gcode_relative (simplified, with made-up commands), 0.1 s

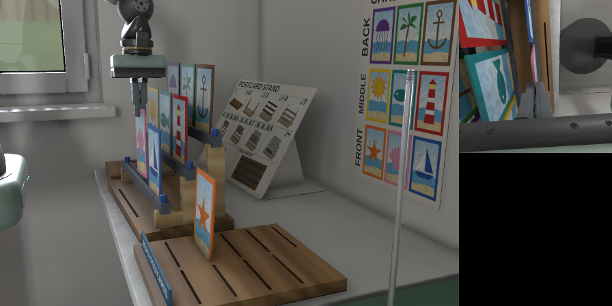R 388 11 223, -2 -9 -100, -100 -4 2, 2. Base. Camera 226 -974 348, 35 91 -22, 93 -35 0

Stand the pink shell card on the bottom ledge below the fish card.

G91 G1 X-0.2 Y0.7 Z-2.2 A0.0 B0.0 C0.0 S0.0
